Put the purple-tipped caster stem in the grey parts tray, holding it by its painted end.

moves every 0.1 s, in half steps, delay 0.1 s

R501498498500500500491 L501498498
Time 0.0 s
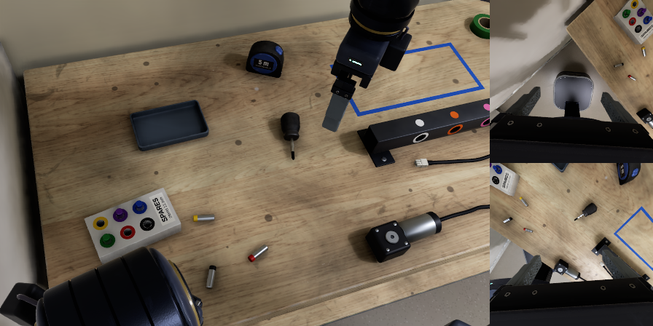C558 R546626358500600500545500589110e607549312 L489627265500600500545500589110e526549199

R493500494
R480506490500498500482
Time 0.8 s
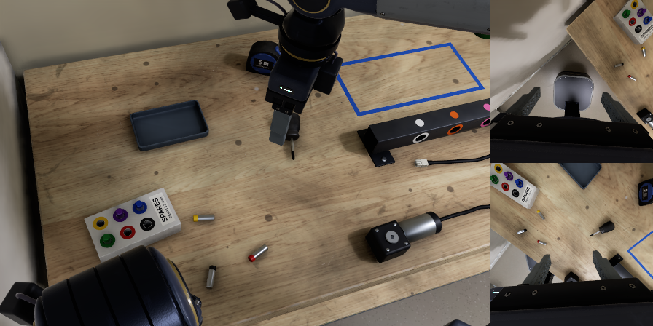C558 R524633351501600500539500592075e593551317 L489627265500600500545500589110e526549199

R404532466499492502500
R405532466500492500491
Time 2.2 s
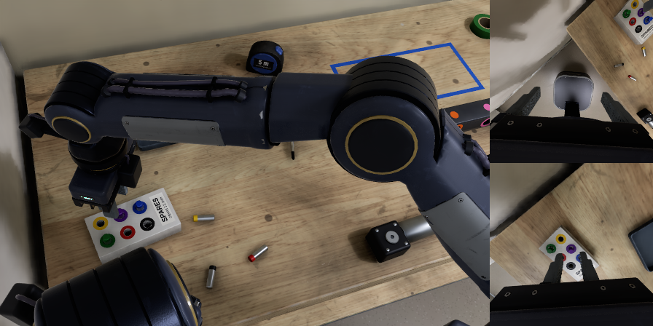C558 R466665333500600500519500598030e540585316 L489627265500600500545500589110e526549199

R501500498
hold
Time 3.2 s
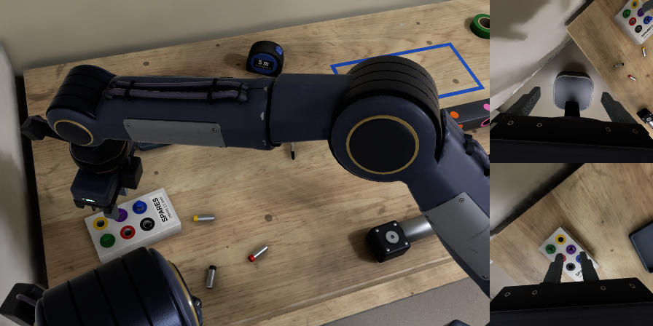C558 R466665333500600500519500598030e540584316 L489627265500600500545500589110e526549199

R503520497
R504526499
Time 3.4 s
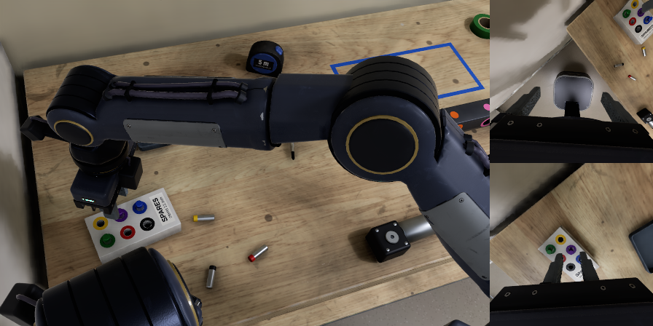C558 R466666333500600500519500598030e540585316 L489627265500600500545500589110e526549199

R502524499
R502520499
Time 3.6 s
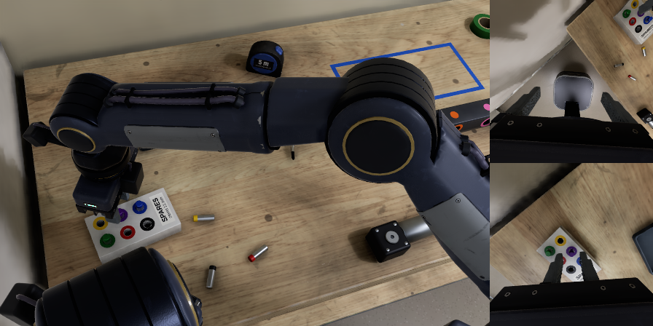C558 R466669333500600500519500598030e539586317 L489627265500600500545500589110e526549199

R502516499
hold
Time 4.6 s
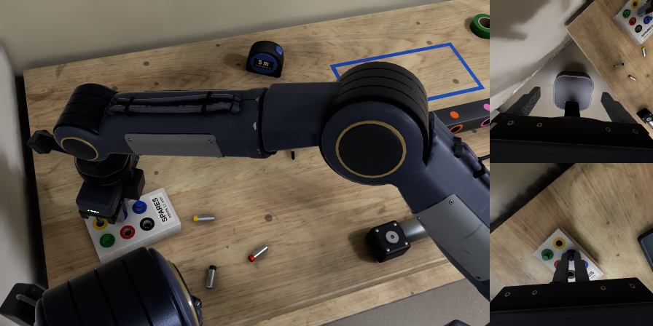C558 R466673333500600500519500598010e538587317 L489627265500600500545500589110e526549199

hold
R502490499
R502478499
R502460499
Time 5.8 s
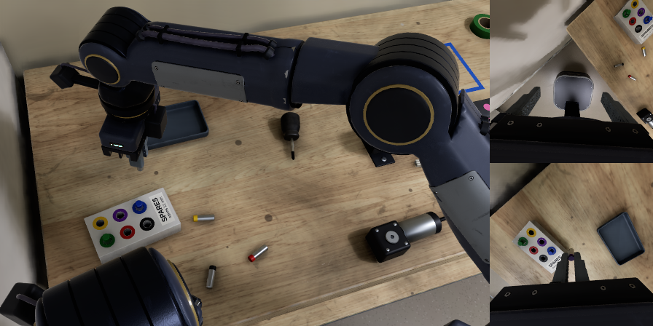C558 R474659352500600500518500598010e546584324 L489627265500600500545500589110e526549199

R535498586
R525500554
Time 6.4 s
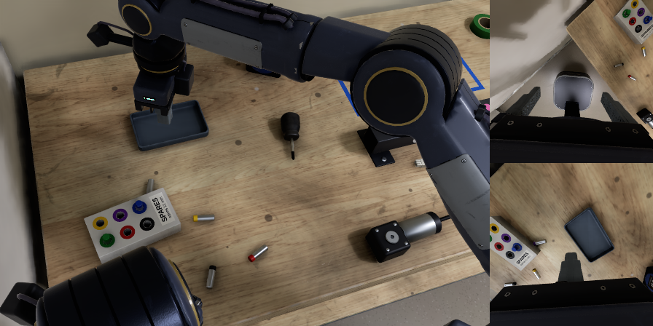C558 R481659369500600500518500598000e549587331 L489627265500600500545500589110e526549199

R502500494500514500500
R501500490500522500500
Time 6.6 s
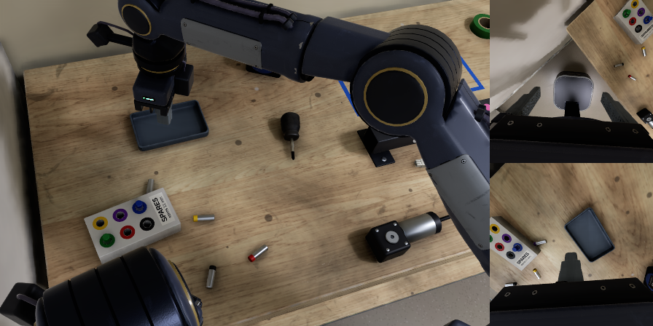C558 R481659369500600500520500598000e549587331 L489627265500600500545500589110e526549199

R497502487500530500500
R496504482500536500500
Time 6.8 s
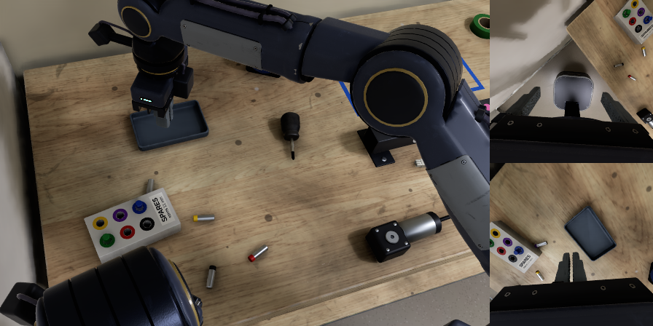C558 R481660368500600500528500596012e549587330 L489627265500600500545500589110e526549199

R495506478500538500500
R495508474502536501500
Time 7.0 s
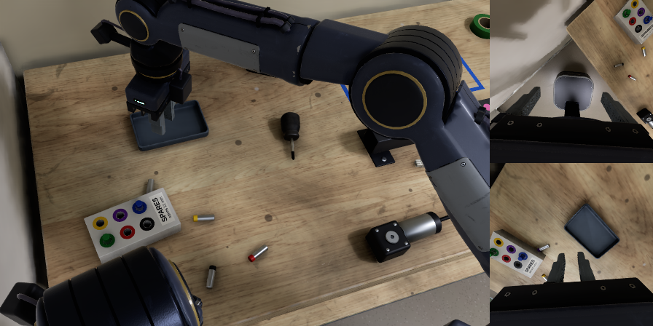C558 R480660367500600500540500592022e548586330 L489627265500600500545500589110e526549199

R493512471502536501500
R492514469500536500500
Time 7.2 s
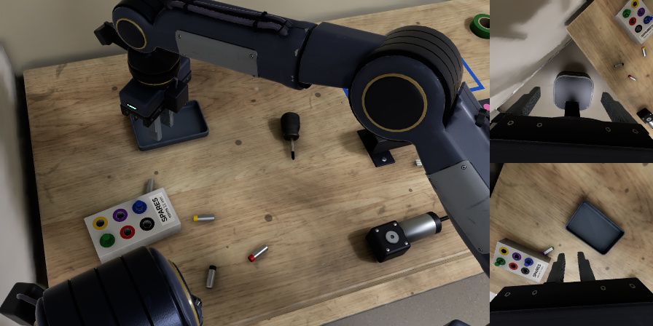C558 R480661364500600500552500585022e547585328 L489627265500600500545500589110e526549199

R492518467500536500500
R490522466500536500500
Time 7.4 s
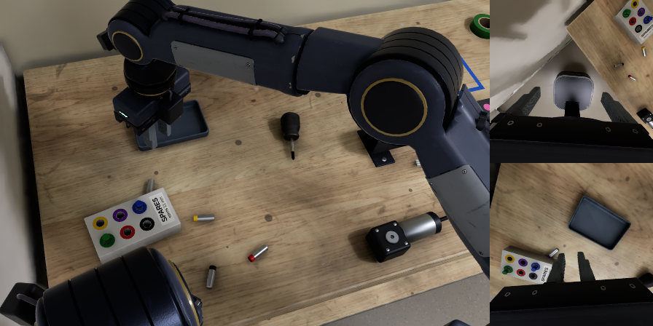C558 R478663361500600500563500577022e546585326 L489627265500600500545500589110e526549199

R492524467499538502500
R493526471499538502500
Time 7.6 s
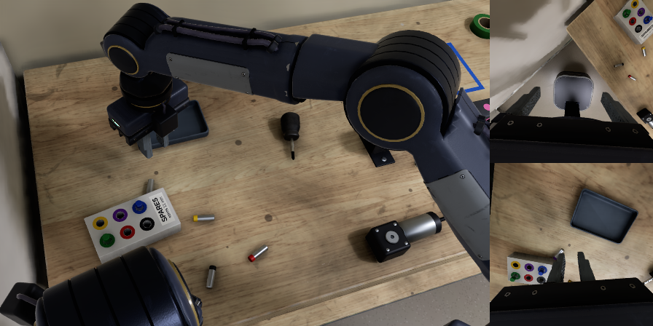C558 R477665358500600500573500568022e545585325 L489627265500600500545500589110e526549199

R494526476500536500500
R495526480500536500500
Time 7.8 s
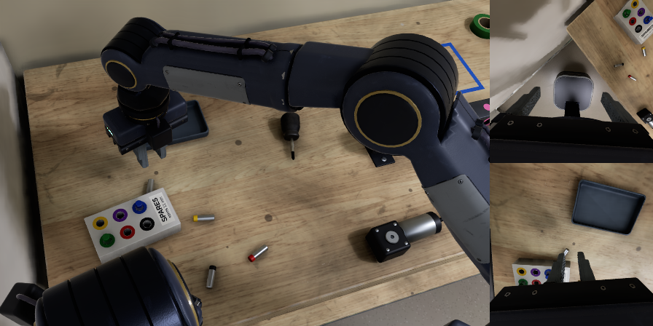C558 R476668355500600500582500557022e544585323 L489627265500600500545500589110e526549199

R496522482500536500500
R499518487500536500500
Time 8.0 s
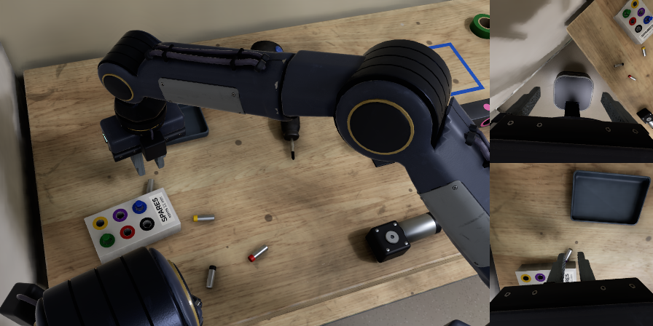C558 R475672353500600500589500545022e543585322 L489627265500600500545500589110e526549199

R501518490500536500500
R500516494500536500500
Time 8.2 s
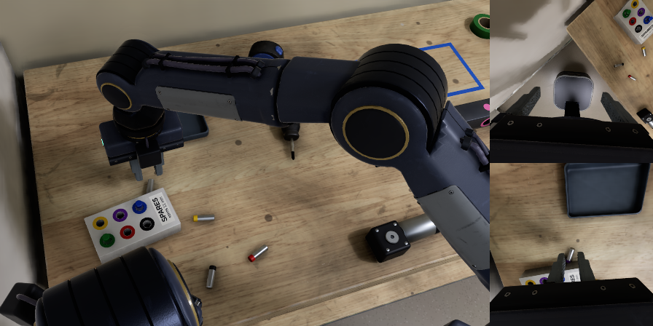C558 R475674351500600500594500533022e542586321 L489627265500600500545500589110e526549199

R501512496500536500500
R501508498500530500500
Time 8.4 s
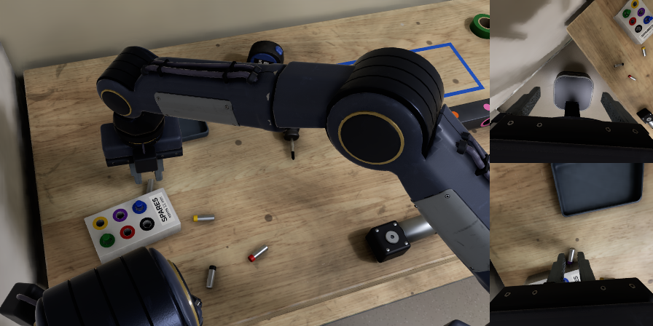C558 R475676351500600500598500520022e541587320 L489627265500600500545500589110e526549199

R501506498502524501500
R501502498502514501500
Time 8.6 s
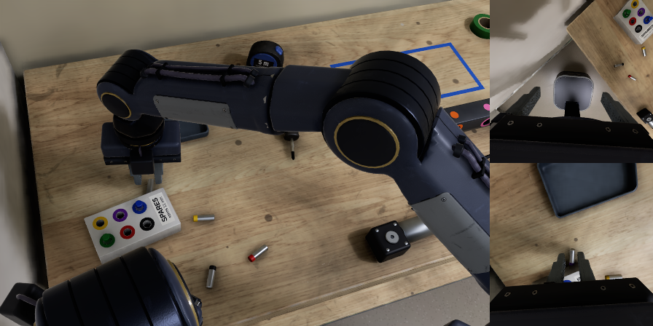C558 R475677351500600500600500508022e540587320 L489627265500600500545500589110e526549199

hold
R502498499
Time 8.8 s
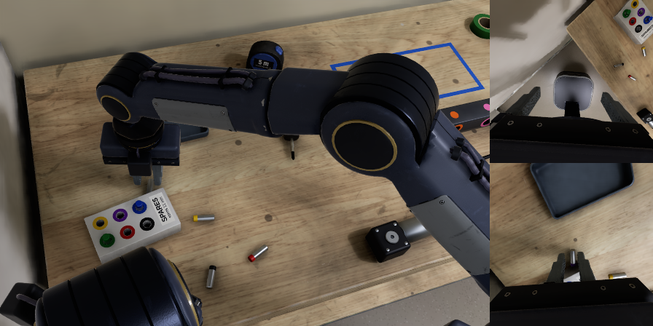C558 R475677351500600501600500502022e540587319 L489627265500600500545500589110e526549199

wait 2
R502502499499502502500
R502506499499506502500
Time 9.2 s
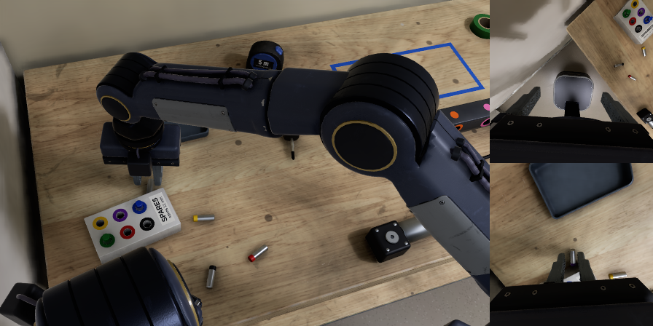C558 R475677350500600501600500502022e540587319 L489627265500600500545500589110e526549199

R503508497
R503510497
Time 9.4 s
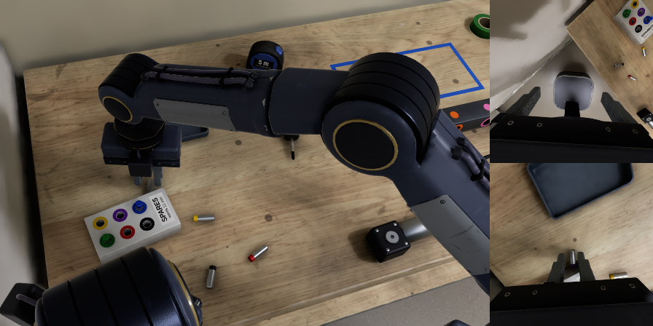C558 R475678350500600500600500500022e540587319 L489627265500600500545500589110e526549199

R503510497
R505510497
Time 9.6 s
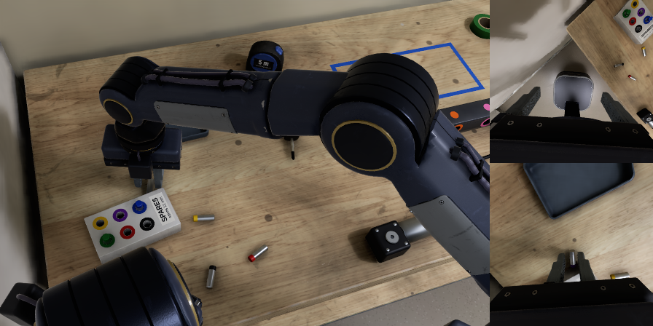C558 R475679350500600500600500499022e540587319 L489627265500600500545500589110e526549199

R503508495
R502506492
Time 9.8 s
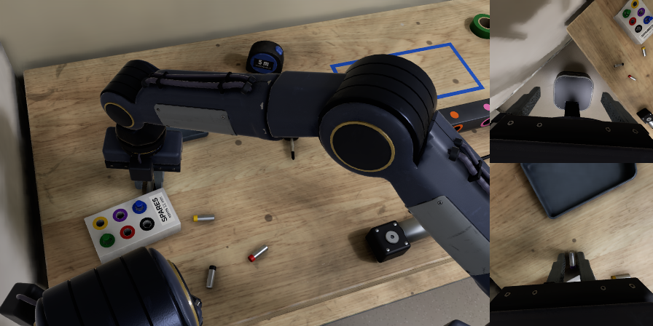C558 R475681350500600500600500499022e540588319 L489627265500600500545500589110e526549199

R501504490
R503502488
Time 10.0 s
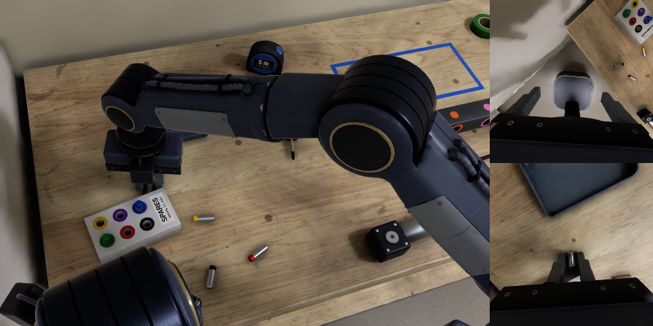C558 R475681349500600500600500499022e539588319 L489627265500600500545500589110e526549199

R503500488
R502498486
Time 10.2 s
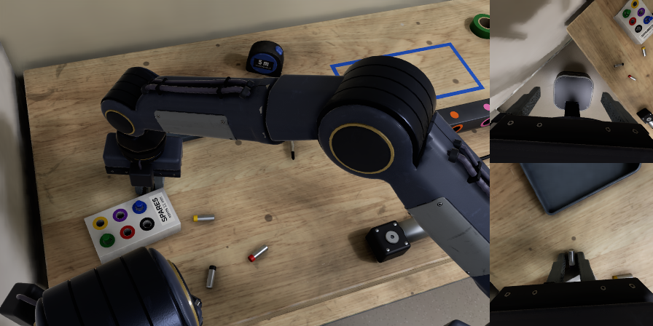C558 R475682348500600500600500499022e539587319 L489627265500600500545500589110e526549199

R500498485
R502498486
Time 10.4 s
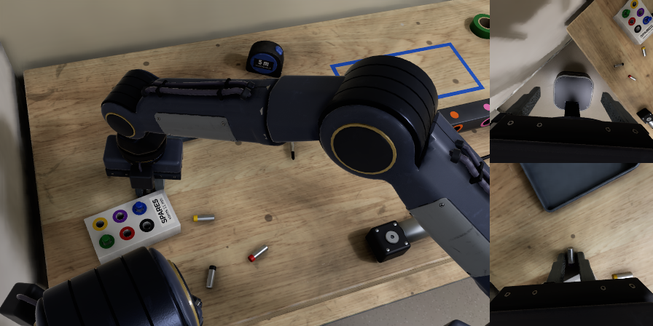C558 R475682347500600500600500499022e539587318 L489627265500600500545500589110e526549199

R501498488
R501498488
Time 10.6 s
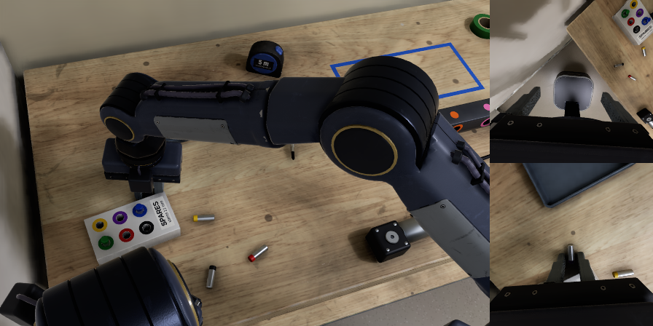C558 R475682346500600500600500499022e539586317 L489627265500600500545500589110e526549199

R501498488
R502498486
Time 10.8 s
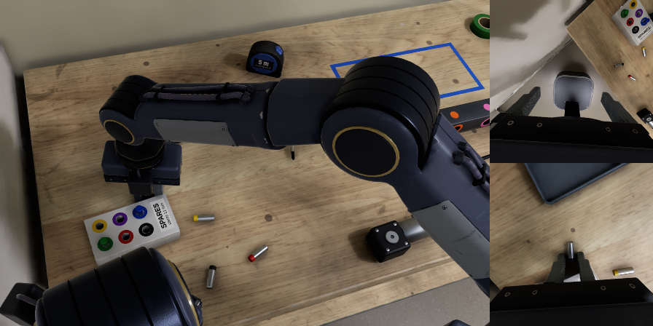C558 R475682345500600500600500499022e539586317 L489627265500600500545500589110e526549199

hold
hold
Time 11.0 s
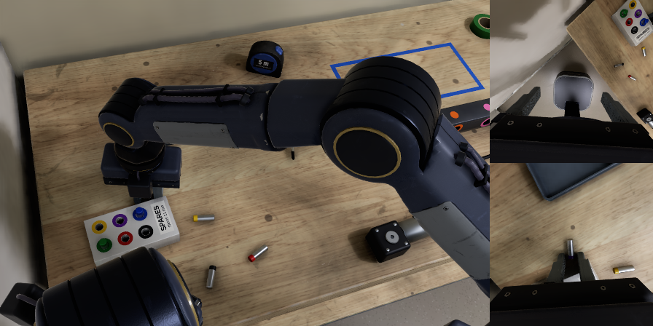C558 R475682344500600500600500499022e539585316 L489627265500600500545500589110e526549199

R502498499
hold
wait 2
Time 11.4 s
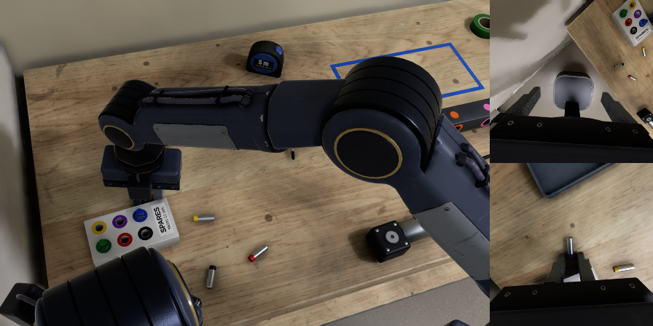C558 R475682343500600500600500499022e539585316 L489627265500600500545500589110e526549199

R500500500500500500478
hold
hold
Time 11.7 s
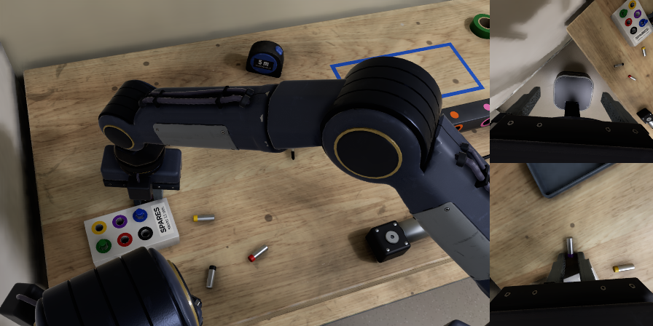C558 R475682343500600500600500499022e539585316 L489627265500600500545500589110e526549199

hold
hold
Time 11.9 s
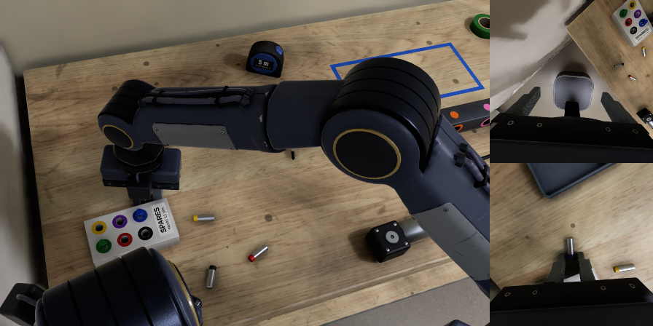C558 R475682343500600500600500499022e539586316 L489627265500600500545500589110e526549199

hold
hold
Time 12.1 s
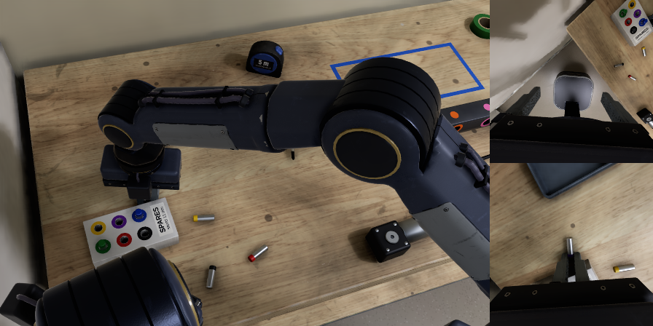C558 R475682343500600500600500499010e539586316 L489627265500600500545500589110e526549199

hold
R502492499
R502480499
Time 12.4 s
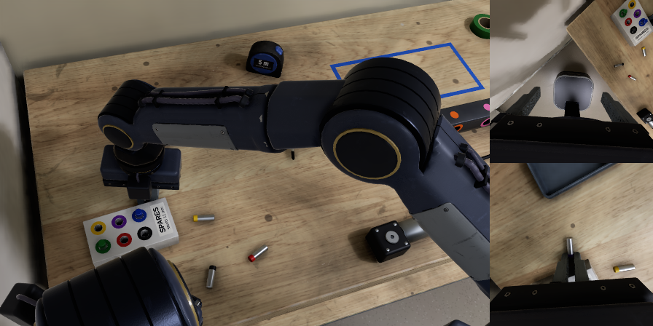C558 R475682343500600500600500499010e539586316 L489627265500600500545500589110e526549199

R501464502
R503452511
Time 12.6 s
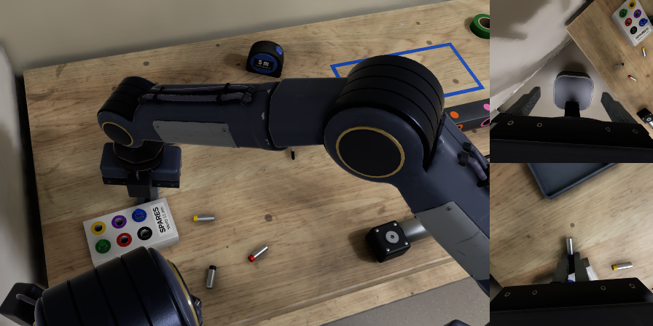C558 R475680343500600500600500499010e540585316 L489627265500600500545500589110e526549199

R511454536500496500500
R516464564500490500500
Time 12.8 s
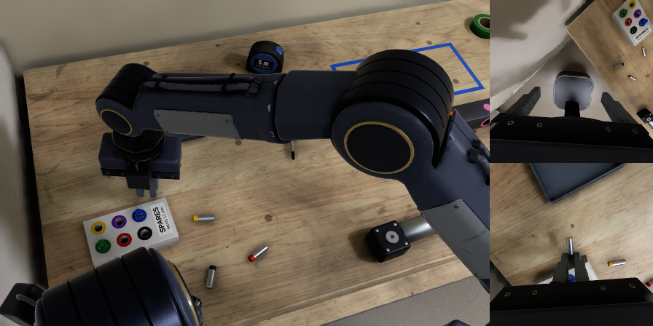C558 R476674345500600500600500500010e541583316 L489627265500600500545500589110e526549199

R521482584500482500500
R523494593501476498500
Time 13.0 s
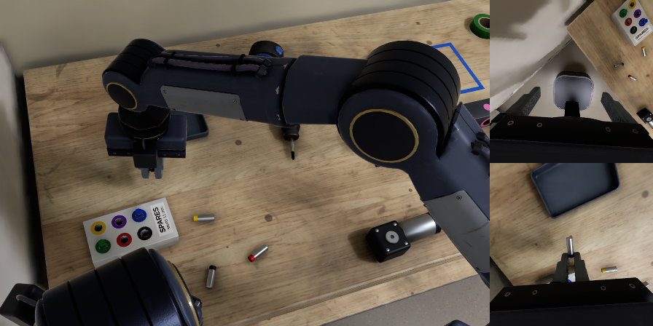C558 R478671353500600500600500504010e543583319 L489627265500600500545500589110e526549199

R523498591500476500500
R523498591500474500500
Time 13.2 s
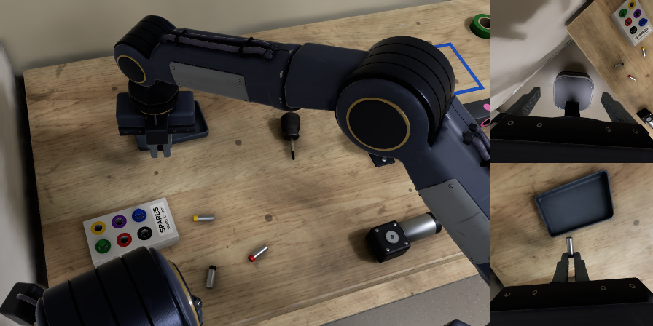C558 R480671363500600500599500514010e544586324 L489627265500600500545500589110e526549199

R520506580500474500500
R516512564502476501500
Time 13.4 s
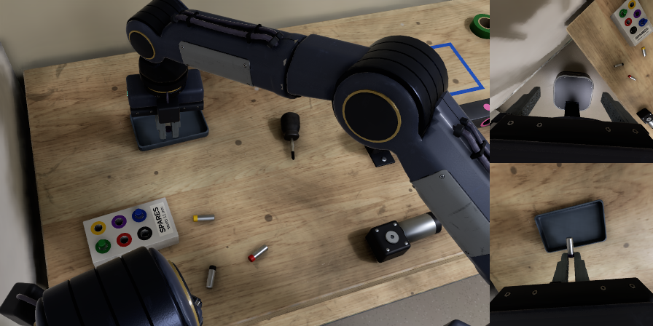C558 R483671373500600500597500523010e545590329 L489627265500600500545500589110e526549199

R511516538502480501500
R506516516500486500500
